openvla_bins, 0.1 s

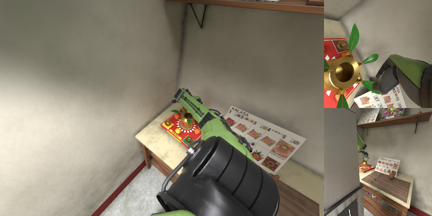R 251 10 895, 49 77 42, 51 -64 58, 8, tips 15 31 124, 16 63 125, 6 44 74, -10 41 66. Base. Head -50 45. Camera 1650, 0 -71 -71

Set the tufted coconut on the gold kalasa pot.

128 128 128 128 128 128 101 128 118 128 129 139 128 127 138 143 128 131 143 128 128 128 128 128
